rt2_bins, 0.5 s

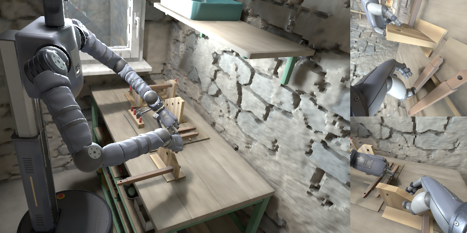R 534 -98 119, -18 52 -84, 94 34 1, 13, tips 16 31 124, 24 59 126, 6 60 125, -10 43 56, -22 42 51. L 576 75 82, 53 22 -82, -38 93 0, 33, tips 15 -23 124, 24 -71 125, 6 -70 125, -10 -40 66, -21 -39 60. Base. Camera 368 -1132 907, 14 85 -51, 99 -10 12

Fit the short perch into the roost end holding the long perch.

0 128 128 128 128 128 128 254 128 128 128 128 128 128 128 128 128 128 128 128 128 128 128 147 137 99 128 128 128 168 128 128 128 128 128 128 128 128 128 128 128 128 128 128 128 128 128 128
